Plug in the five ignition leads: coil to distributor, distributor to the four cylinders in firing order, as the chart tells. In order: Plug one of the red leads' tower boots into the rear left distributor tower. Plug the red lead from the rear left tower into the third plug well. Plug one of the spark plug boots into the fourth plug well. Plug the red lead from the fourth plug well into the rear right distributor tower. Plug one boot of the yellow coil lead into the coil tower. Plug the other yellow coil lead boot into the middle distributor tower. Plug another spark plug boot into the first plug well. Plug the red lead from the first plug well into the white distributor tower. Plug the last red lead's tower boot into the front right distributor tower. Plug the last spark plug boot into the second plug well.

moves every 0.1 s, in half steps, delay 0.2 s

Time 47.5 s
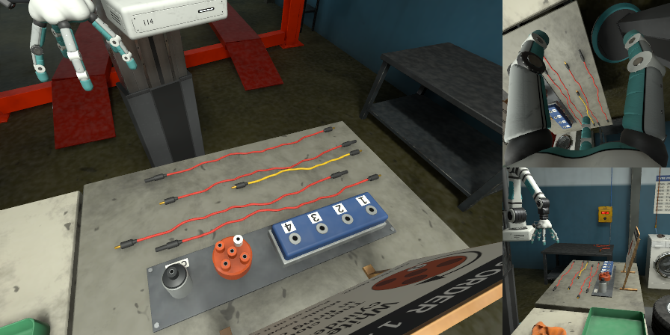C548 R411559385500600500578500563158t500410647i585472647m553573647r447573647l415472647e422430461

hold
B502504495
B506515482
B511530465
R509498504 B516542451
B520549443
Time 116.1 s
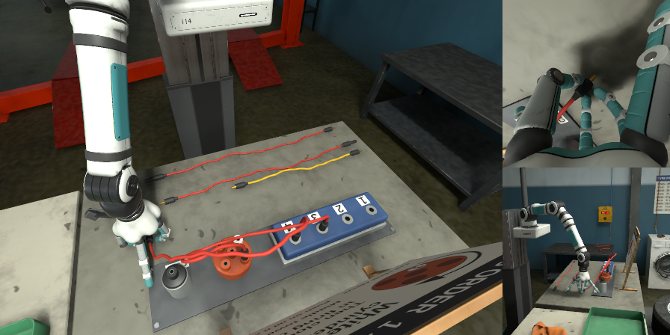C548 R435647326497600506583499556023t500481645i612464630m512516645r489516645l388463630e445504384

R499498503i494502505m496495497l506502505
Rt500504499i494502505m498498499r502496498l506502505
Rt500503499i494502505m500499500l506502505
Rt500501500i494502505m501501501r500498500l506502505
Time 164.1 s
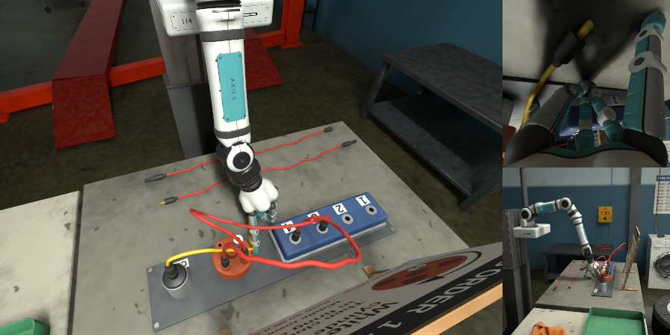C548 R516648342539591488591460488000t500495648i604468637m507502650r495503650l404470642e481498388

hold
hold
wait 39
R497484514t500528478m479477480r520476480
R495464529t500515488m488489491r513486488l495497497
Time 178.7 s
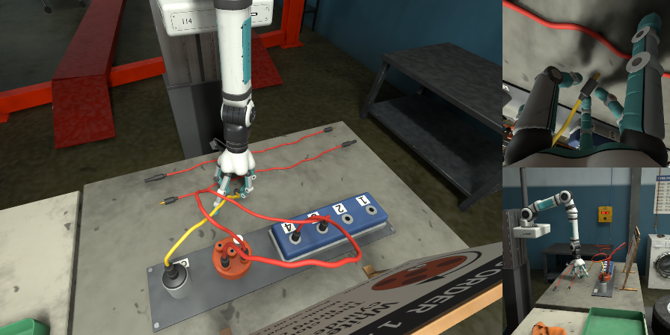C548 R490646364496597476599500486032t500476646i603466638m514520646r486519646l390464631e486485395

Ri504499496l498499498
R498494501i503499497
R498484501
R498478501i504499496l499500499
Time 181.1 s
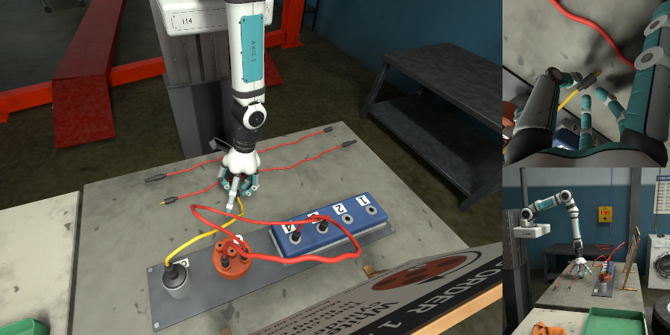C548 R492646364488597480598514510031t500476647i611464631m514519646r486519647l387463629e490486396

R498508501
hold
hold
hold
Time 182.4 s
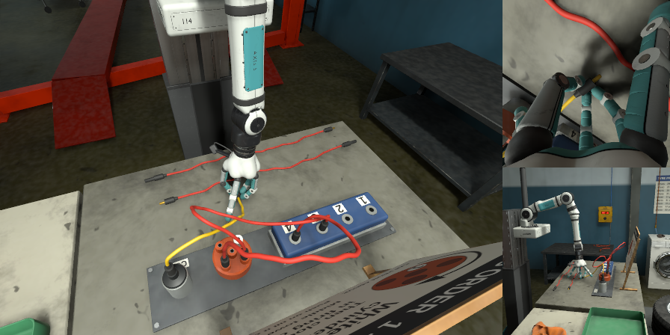C548 R492648364488597480599514510018t500483648i609464632m510514647r490514648l387463629e491488395

Rt500522487i499501501m491487490r512484489l505502505
Rt500527481i496502503m487482485r515479484l506502505
Rt500525483i495502504m488482486l506502505
Rt500523484i496501503r513480485l506502505
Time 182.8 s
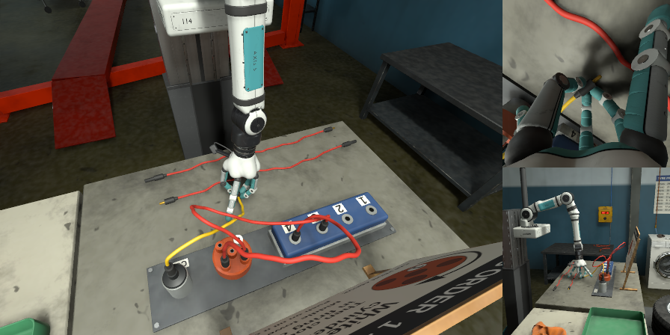C548 R492648364488597480599514510012t500487645i606466635m508512645r492512646l391465633e491488395

Ri498500501l506502505
Rt500521485l506502505
Ri501500499l504501503
hold
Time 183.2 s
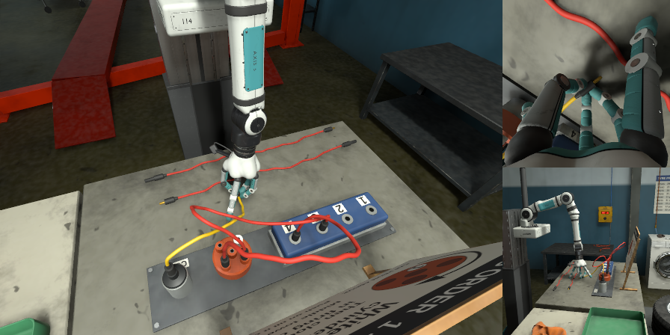C548 R492648364488597480599514510009t500489645i598468641m508511645r493511646l398467639e491488395

R497490502
R497476502
R489464505
R474462514
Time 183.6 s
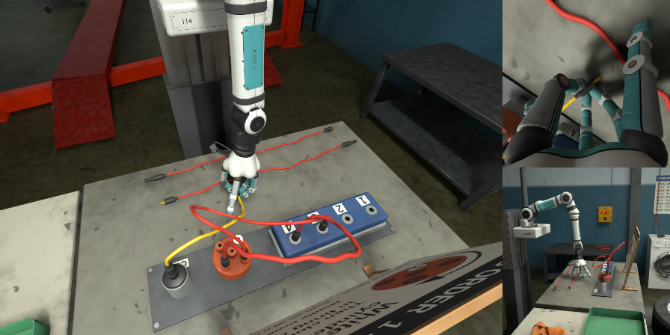C548 R492647364488597480599514510009t500489645i596469643m508511645r493511646l400468640e491487395

R456468521
R443478527
R432486531
R424490534
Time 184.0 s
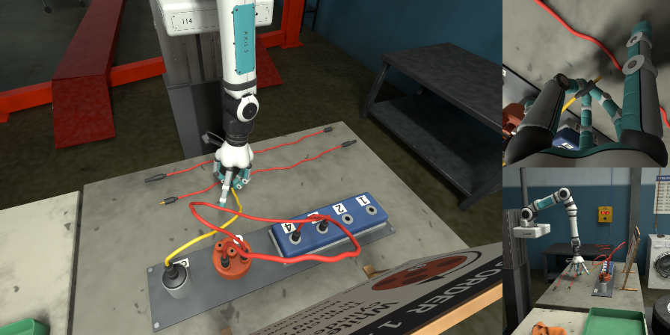C548 R484639368489597480599514510009t500489645i596469643m508511645r493511646l400468640e484478397

R417488529
R409484520502502499500
R409480506506508494500
R413476489512516485500
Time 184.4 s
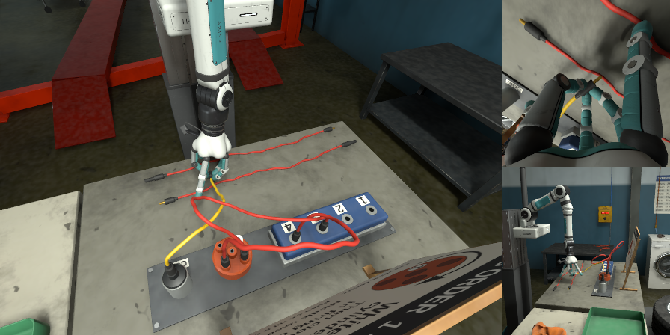C548 R469637373489597480599513510009t500489645i596469643m508511645r493511646l400468640e475475396

R419474478515520479500
R428474470513516473500t500520486i504499497m487484486r512481485
R439474463510510467500
R451470453504504462500
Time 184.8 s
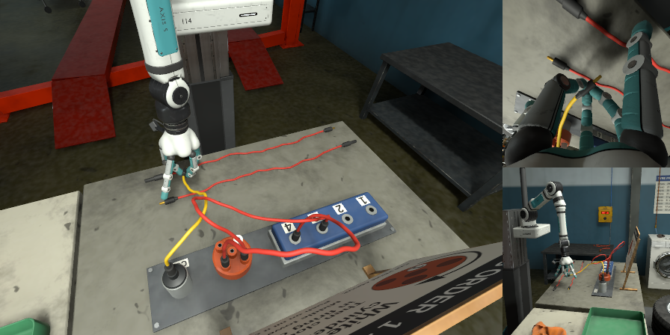C548 R451632369500599490600500499009t500489645i596469643m508511645r493512646l400468640e455470397

R469470451495500458500
R484476456486500459500
R497482462478500462500
R504486469471502466500
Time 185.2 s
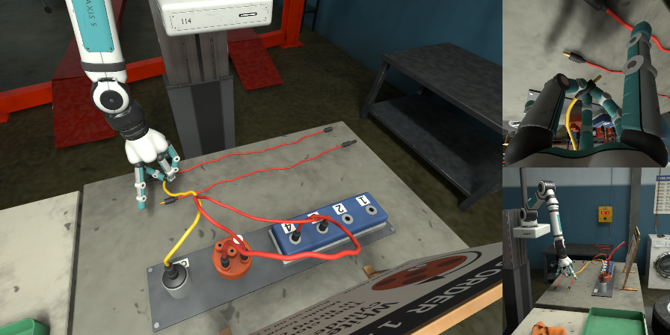C548 R443626359528595490596471497009t500489645i595470643m508511645r494512646l400468640e437470400

R508486471466504472500
R512488474463504479500
R513490475459506484500
R514490474456506490500r510480485
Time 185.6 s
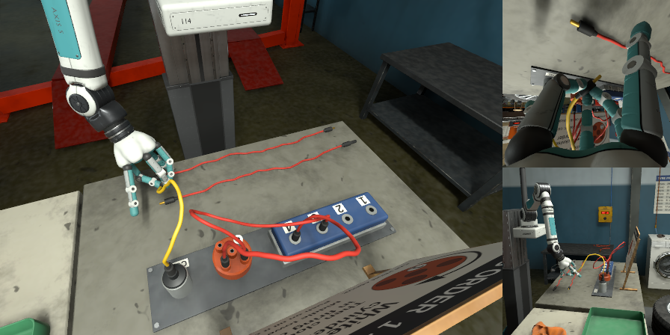C548 R444623351549582470586450505009t500489645i595470643m508510645r494512646l400468640e427474400

R516488473457506499500
R518488472455508507500
R518488472454508517500
R518488469455506526500
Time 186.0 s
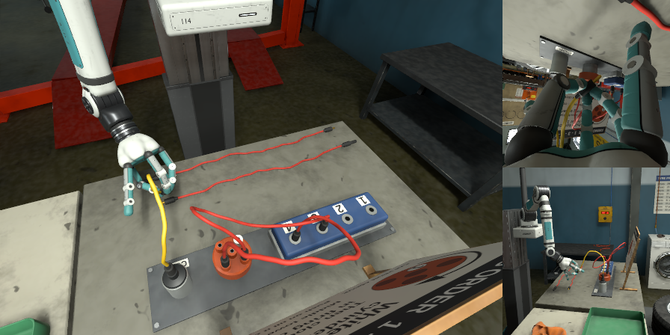C548 R448619343550563441585451519009t500489645i595470643m508510644r494511646l400468640e425480398

R522486467457504532500
R523484462458504539500
R526482455465504539500
R534480445474502531500
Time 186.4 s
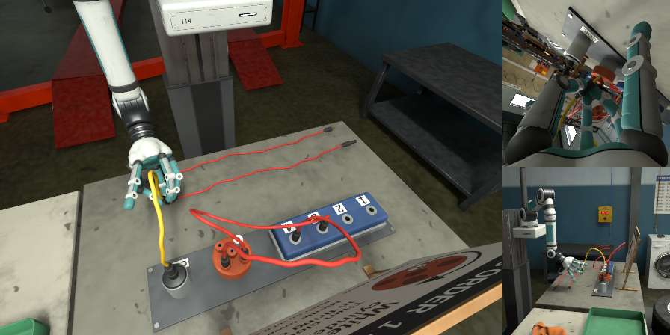C548 R451617335536552422593476528009t500489645i595470643m507510644r494511645l400468640e430483395

R547478437484500520500
R561482432
R571488440
R577498458500502500500
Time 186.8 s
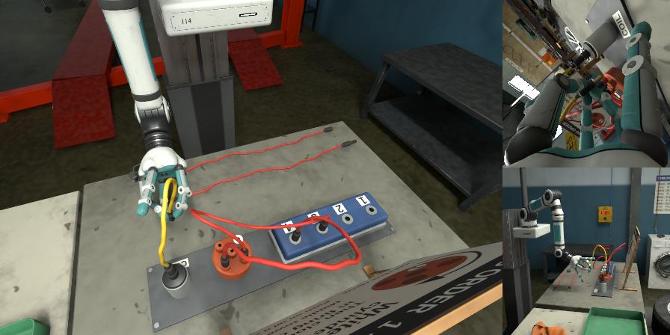C548 R461612320526544414596500529009t500489645i595470643m507510644r494511645l400468640e447484390

R576506470t500522484m489484488r512482486
R568510476
R556512483
R548512493
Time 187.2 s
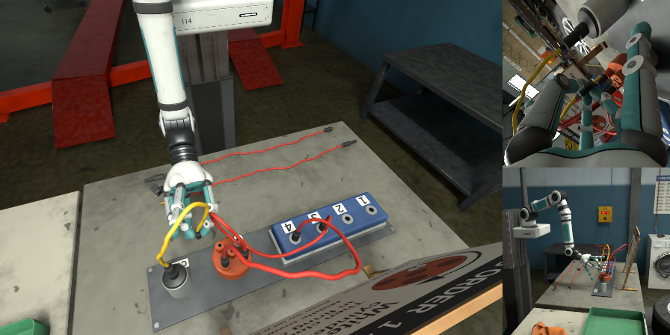C548 R476613312526544414596500529009t500489645i595470643m508510644r494511645l400468640e457486389

R539510501
R529506505
R519504507
hold
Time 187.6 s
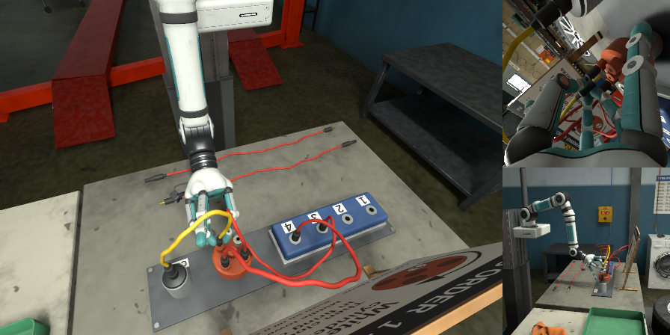C548 R487616311526544414596500528010t500488645i595470643m508511645r494512646l400468640e467489388

hold
hold
hold
hold
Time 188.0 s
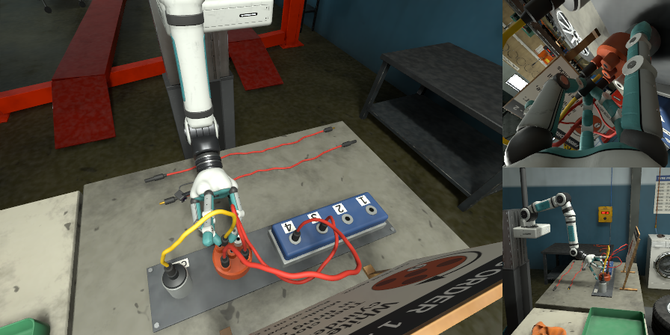C548 R488616312526544414596500528011t500487645i595470643m508512645r494513646l400468640e468489388

hold
hold
hold
hold
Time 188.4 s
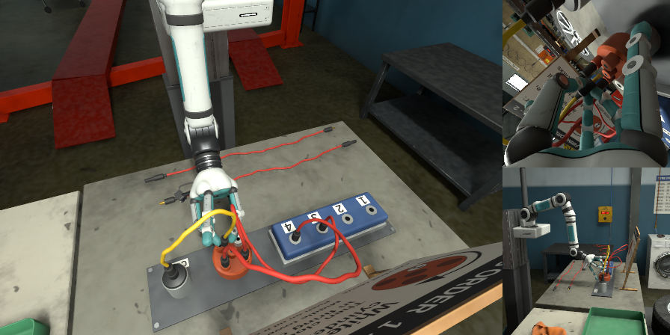C548 R488616312526544414596500528013t500486646i595470643m508512646r494514647l400468640e468489388

R507502496505502497500
R516508492510504494500
R520510490512506492500
R518510491510506494500
R510504496507504496500
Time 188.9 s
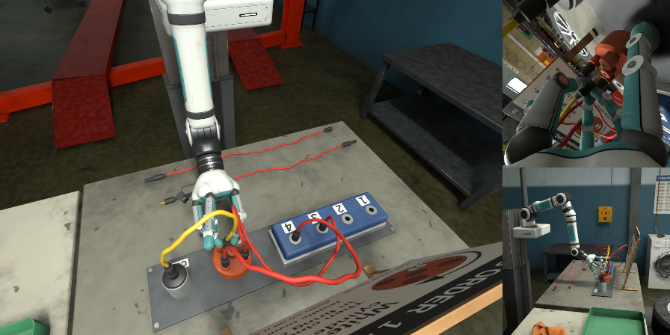C548 R489617310526547415596496527013t500486646i595470643m508512646r494514647l400468640e469489388

hold
hold
R500498500
hold
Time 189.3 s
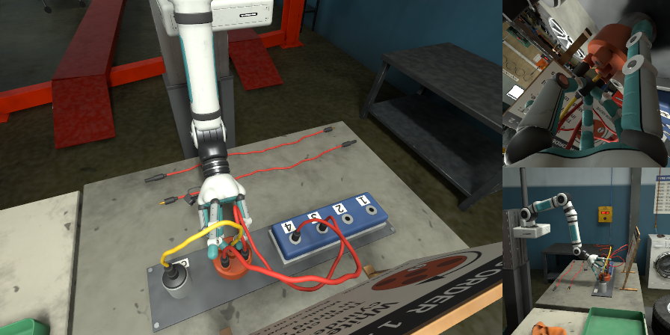C548 R492619309524550417597492524013t500486646i596469643m508512646r494514647l400468640e471489389

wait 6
R499500498501500502500t500523485m489484488r510480486
R500502496t500520488m491486490r508483489
R501502494503500501500t500517490m492488492r507485491
R501504494t500516491m493489493r506486492
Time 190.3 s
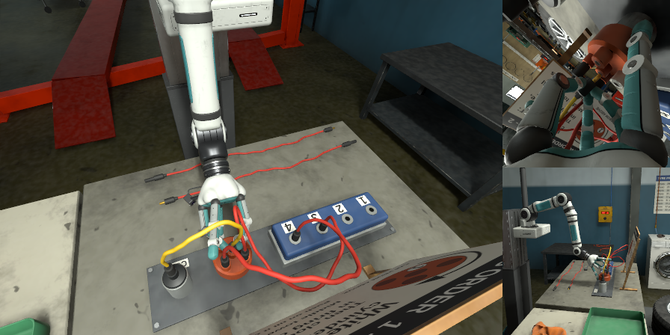C548 R492619309524551417597493524013t500486646i596469642m508512646r494514647l400468640e472490389

R500504496t500515492i503499498m494490494r505487493
R499506498t500514492m495491494r505488493
R498508504497500499500
R496510509t500513493m495492495
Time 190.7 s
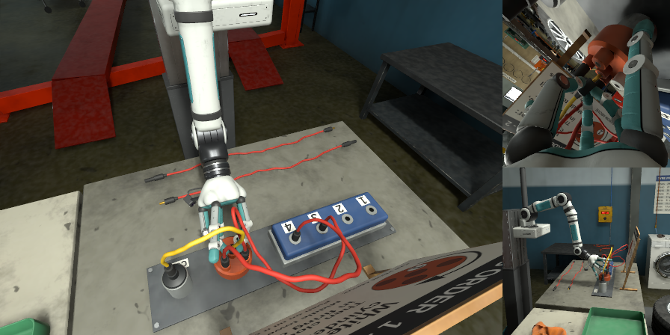C548 R492620308524552418597493524014t500486646i597469642m508513646r494514647l400468640e472490389

R496510512499500498500t500512493r505489493
R495508515499500498500
Rm496492496r505489494
hold
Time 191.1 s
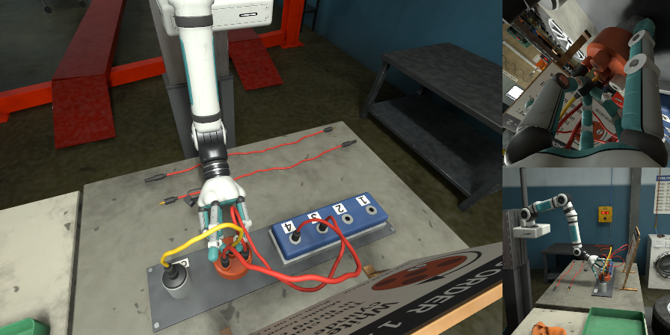C548 R492620309524550417597493524014t500485647i597469642m507513646r493514647l400468640e471491388

R499506506502500499500
hold
hold
R499506510499500503500t500514492i503499498m495490494r507487493
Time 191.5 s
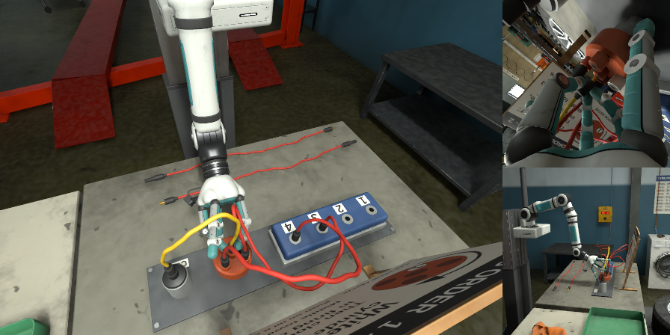C548 R491621310525549417597492524014t500485646i597469642m507513646r493514647l400468640e471491388

R499506513498500504500t500522486m491485489r511481487l499500499
R500512512499500503500t500526482m489482486r513479484
R501518509m489482486
R498520508r512479484l498499499
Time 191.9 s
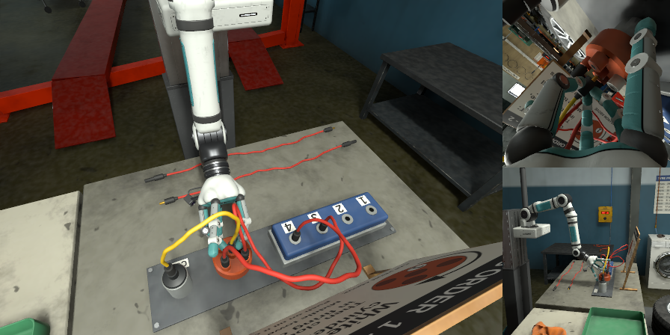C548 R491621310524548416597494524013t500486646i599468640m507513646r493514647l401468641e472492388

R496520509
R498524508
R500526507
R500526507
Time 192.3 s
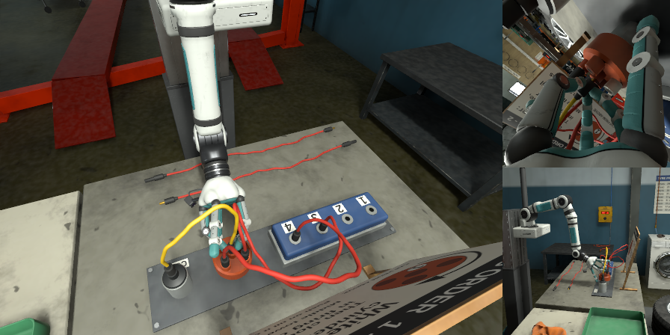C548 R491623310524547415597495524013t500486646i600468640m506513645r493513647l401468641e472495387

hold
hold
hold
R499508503i499500500l501500500
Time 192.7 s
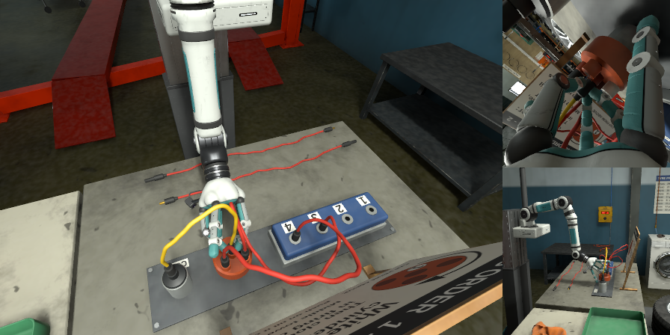C548 R491624311524547415597495524013t500486646i600468640m505513645r492513646l400467640e472496387

R498498501t500519487i502499498m494486490r510483488l498500499
R498498501t500505495i508497494m501496497r502494495l492498494
Rt500493500i514495488m506505501r494504500l488496490
Rt500490501i514495488m507506502r493506501l490496491
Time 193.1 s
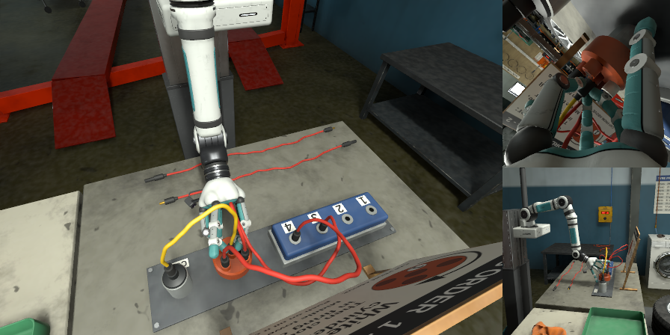C548 R491624311524548416597495524013t500486646i598468642m506513645r493514646l400468640e472495387

R496498505500500500500t500490501i509497492m508507502r492506501
R493490519t500495501m508506502r494505501
R489482535503500501500i503499498m508505502r495504501
R485470555514500503500t500501500i504499496m504502501l499500499
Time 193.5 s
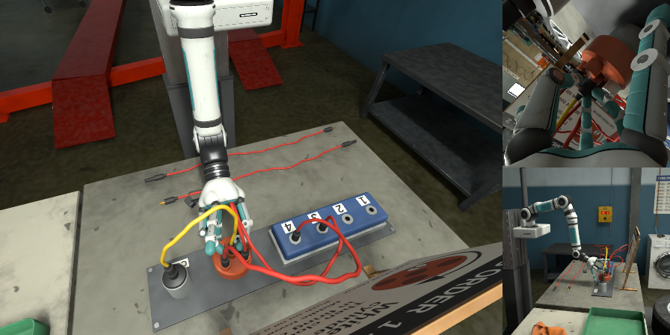C548 R491623310524549416597495524028t500477646i609464633m510518646r488518646l389464630e472494387

R479464571526500507500t500501500i502499498m499499500
R474464578537500510500r499500500
R472468579544498513500r500499500
R475472573540498510500r501499500
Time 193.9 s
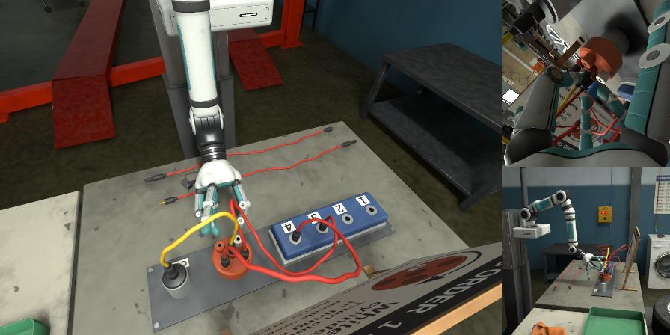C548 R488618322522558421597495523036t500476647i612463630m517521647r484521647l387463629e470482391

R479478561531500508500m499499500r502499500
R488488536518500505500r502499500
hold
Rr501499500
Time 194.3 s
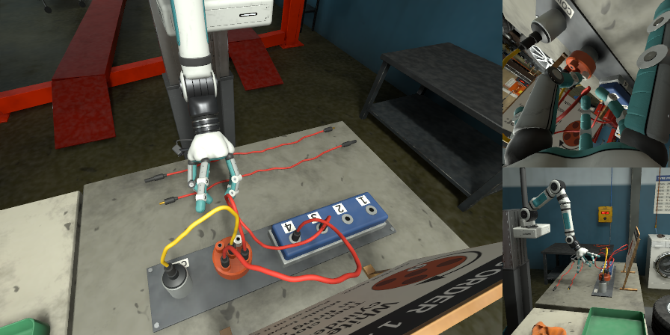C548 R482613338517578440597496523034t500476647i612463629m515520647r484520647l387463629e468466401

R498498501
hold
hold
hold
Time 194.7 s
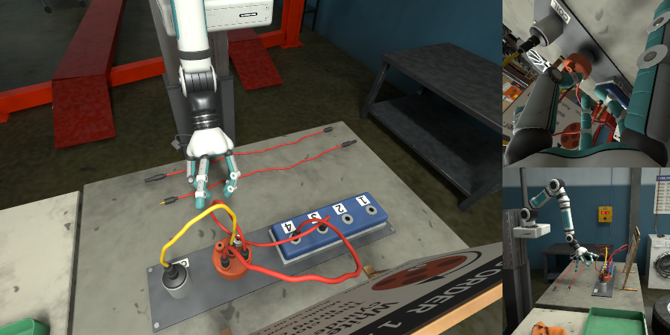C548 R482613339517580442597496523032t500476647i612463629m514519647r486519647l387463629e467464402

hold
hold
R490498525
R482496554
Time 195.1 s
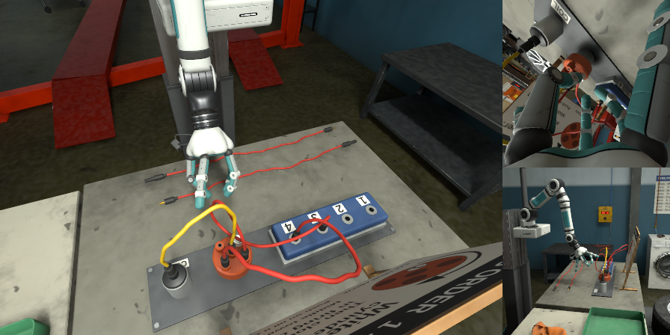C548 R482613339517580442597496523032t500476647i612463629m514519647r486519647l387463629e467464402

R480494584
R486496604
R519502604506502498500
R559508595514502496500
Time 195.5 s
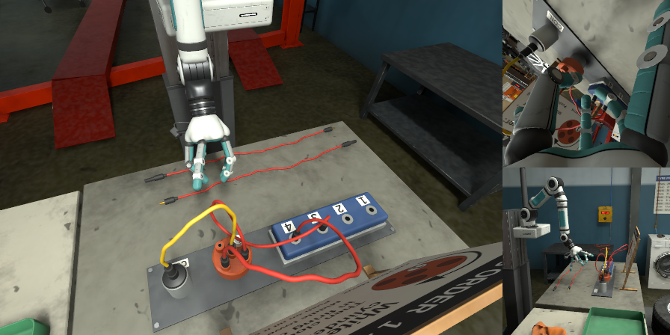C548 R479612353517580442597496523032t500476647i612463629m514519647r486519647l387463629e466462404

R589514581521504492500
R603516565524508489500
R609516556527514487500
R611516555529522486500
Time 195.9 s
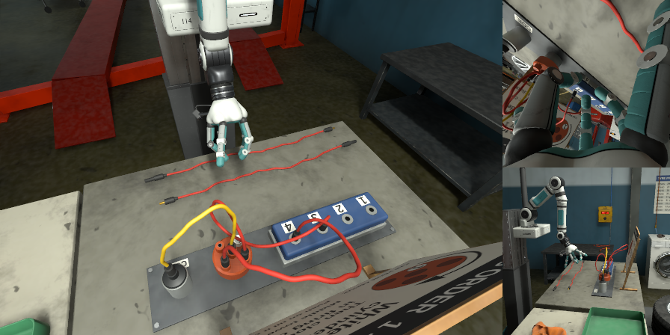C548 R493614372518585451598490519032t500476647i612463629m514519647r486519647l387463629e477460408

R609516556529530486500
R608514554531534485500
R597512547530534488500
R584512542527534490500
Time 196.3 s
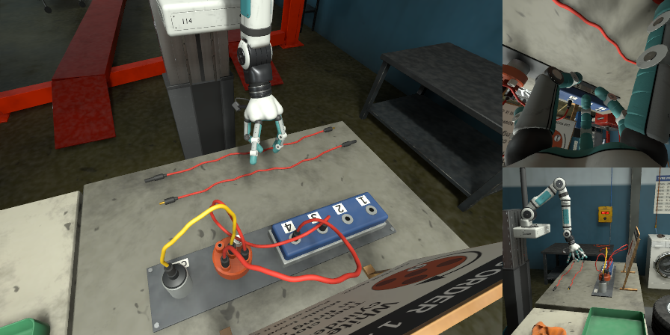C548 R520619387519593468597477493032t500476647i612463629m514519647r486519647l387463629e498460419

R573510536523534492500
R569508534520532494500
R566508534520530494500
R566508534519532497500
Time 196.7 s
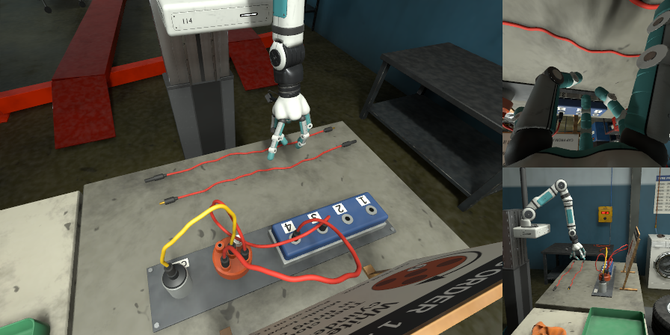C548 R535622395518596479591476467032t500476647i612463629m514519647r486519647l387463629e505462423

R568508532518532498500
R571508537516532499500
R574508538517534501500
R577508539515534502500
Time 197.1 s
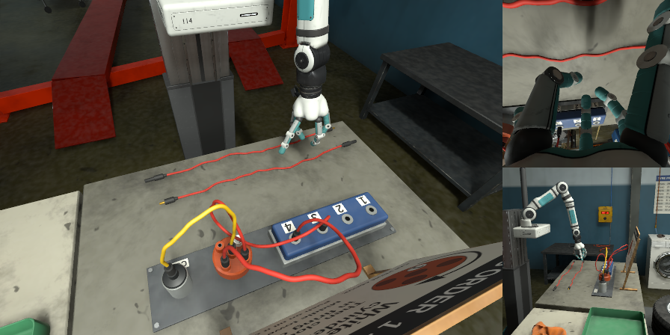C548 R550624402516598489580481443032t500476647i612463629m514519647r486519647l387463629e513466428

R584510542515534502500
R588512546515536502500
R593516550514536500500
R596520550513532501500
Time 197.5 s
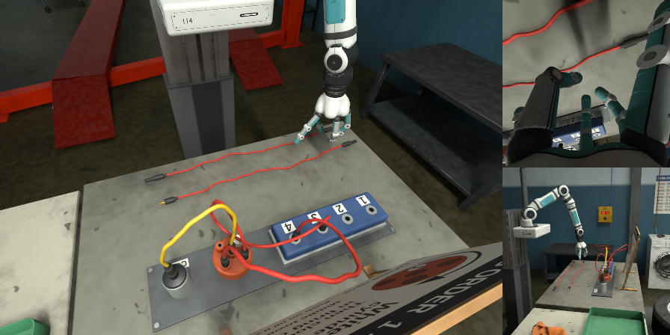C548 R568627411511599497562490423032t500476647i612463629m514519647r486519647l387463629e522471434

R582528543510524501500
R560536531507518500500
R531538518504510500500
R510534508503504498500
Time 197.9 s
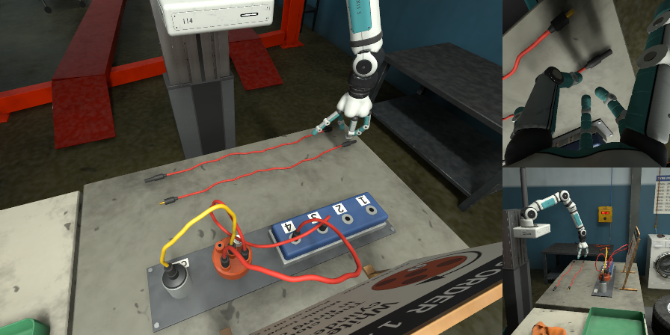C548 R587633422509600503544498410032t500476647i612463629m514519647r486519647l387463629e531482440

R501520502502502499500
hold
hold
hold
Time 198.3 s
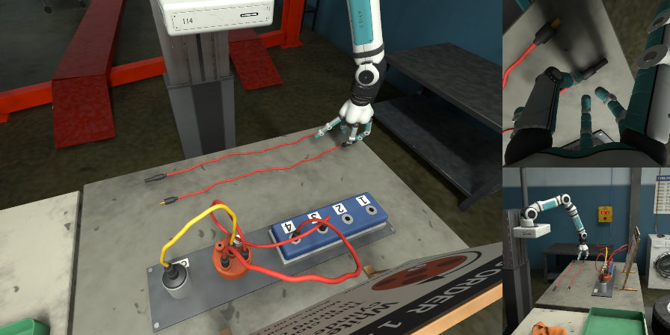C548 R590639423509599505540501409032t500476647i612463629m514519647r486519647l387463629e535490440

hold
R505516504
R512532507
R506536506
R501532502
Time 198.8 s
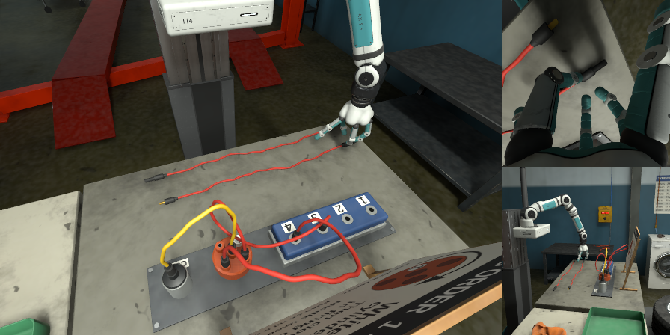C548 R591642424509599505541500409032t500476647i612463629m514519647r486519647l387463629e535491440

R496526500
R496520500
R498512501
R498506501
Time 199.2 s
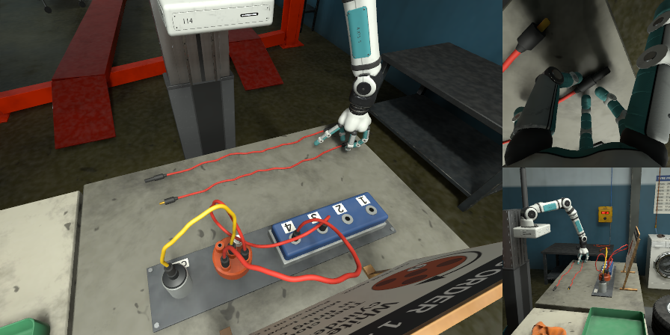C548 R592649424509599505541500409032t500476647i612463629m514519647r486519647l387463629e537498440

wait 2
Rt500502500m499498500r501500500
Rt500505500m497496500r503497500
Rt500505500m497496500
Rt500505500m496495500r502497501
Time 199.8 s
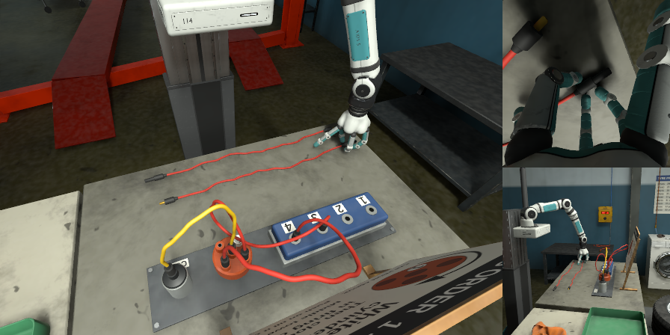C548 R592650424509599504541500409031t500476647i612463629m514519647r486518646l387463629e538500440

R497500502t500505500m496495500r502497501
Rt500505500m496495500r502497501
Rt500499499m499499499r503496500
Rt500506497i500501500m496494497r502497498l501500501
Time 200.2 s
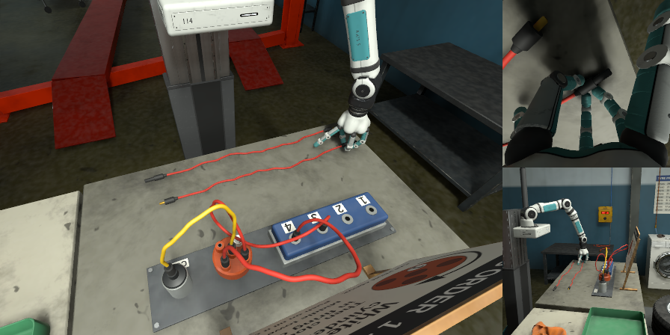C548 R592650424509599504541500409018t500483647i612463629m510514648r490514646l387463629e538500440

Rt500516491i498501502m491487491r507490493l504501503
Rt500525484i495502505m487482486r511485488l506502505
Rt500526483i494502505m487481485r512483487l506502505
Rt500524484i494502505m488481485r511483487l506502505
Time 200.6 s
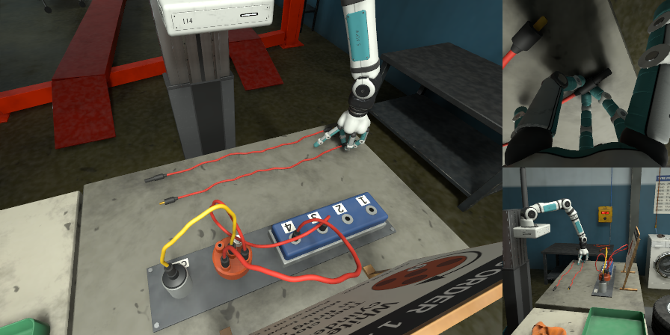C548 R592650424509599504541500409014t500484646i612464630m508512647r491512646l388464630e538500440

Rt500521485i494502505l506502505
Ri494502505m488481485l506502504
Rt500520486i494502504l506502504
R498494501i497501502m489481486l506502504
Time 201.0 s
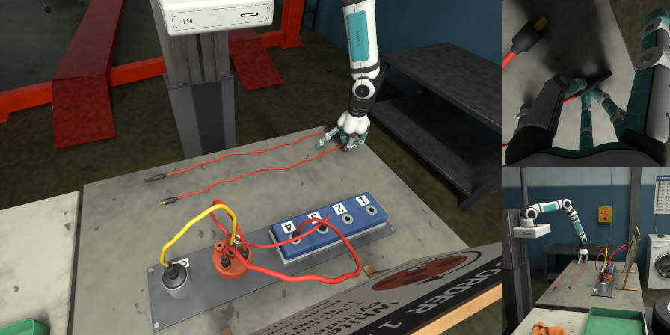C548 R592650424509599504541500409009t500488645i605466636m507511646r492511645l396466636e538500440

R498472501i498501501l506502504
R497446499500498500500i496501502l507502504
R495418489497488502500l507502504
R494400475493474504500i495502503l506502503
